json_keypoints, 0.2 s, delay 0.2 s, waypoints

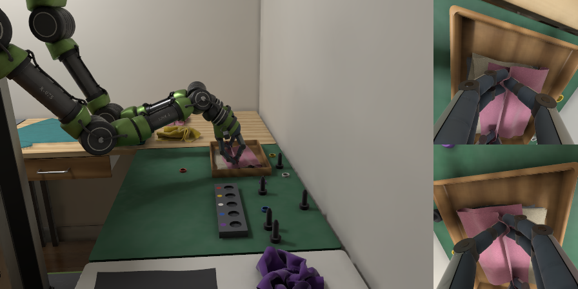R 696 41 40, 20 0 -98, -98 1 -20, 0, tips 0 -7 146, 12 4 147, -12 4 148. L 689 193 40, 20 0 -98, 97 16 20, 0, tips 0 6 146, 12 -5 148, -12 -5 147. Base. Camera 589 -1149 509, 4 94 -33, 100 -5 -2
{"right": {"points": [671.9, 41.1, 157.3, 705.9, 41.1, 41.8, 686.3, 41.3, 37.8], "thumb": [0.0, -7.4, 146.0], "index": [11.5, 3.9, 147.4], "middle": [-11.5, 4.4, 147.7]}, "left": {"points": [664.1, 193.7, 157.6, 698.2, 194.7, 42.1, 678.8, 191.6, 38.1], "thumb": [0.0, 5.6, 145.6], "index": [11.5, -4.9, 148.1], "middle": [-11.5, -4.8, 146.8]}, "base": [0.0, 0.0, 0.000]}

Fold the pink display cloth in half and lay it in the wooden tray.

{"right": {"points": [670.6, 39.2, 155.9, 705.8, 39.2, 40.7, 685.6, 39.2, 36.4], "thumb": [0.0, 0.6, 141.0], "index": [11.5, -1.1, 143.4], "middle": [-11.5, -1.6, 143.7]}, "left": {"points": [662.7, 193.7, 156.4, 697.4, 194.9, 41.0, 678.0, 191.8, 36.9], "thumb": [0.0, -1.4, 141.6], "index": [11.5, 2.1, 144.1], "middle": [-11.5, -0.8, 143.7]}, "base": [0.0, -0.4, 0.000]}
